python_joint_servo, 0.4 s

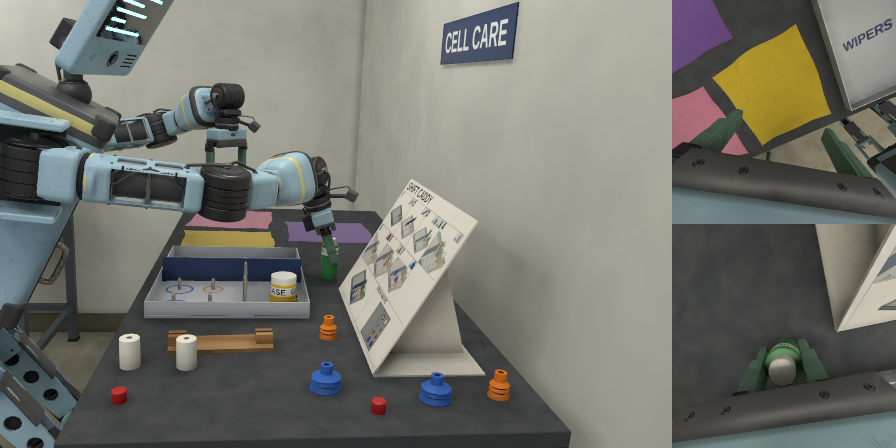R joints 109 10 -82 60 65 -83 60, 679 -76 60, 30 -5 -95, -17 -99 -1, 39. L joints 115 51 -67 108 -83 111 -172, 469 268 207, 0 -1 -100, -77 -64 1, 110. Torso joints 409. Base. Camera 251 -1420 462, 30 93 -22, 95 -30 5
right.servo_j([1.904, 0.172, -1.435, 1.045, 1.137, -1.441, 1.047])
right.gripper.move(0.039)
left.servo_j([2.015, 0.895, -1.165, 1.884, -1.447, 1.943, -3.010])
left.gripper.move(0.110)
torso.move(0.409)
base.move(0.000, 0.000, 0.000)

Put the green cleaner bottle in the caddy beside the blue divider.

right.servo_j([1.960, 0.173, -1.396, 1.056, 1.162, -1.512, 1.036])
right.gripper.move(0.033)
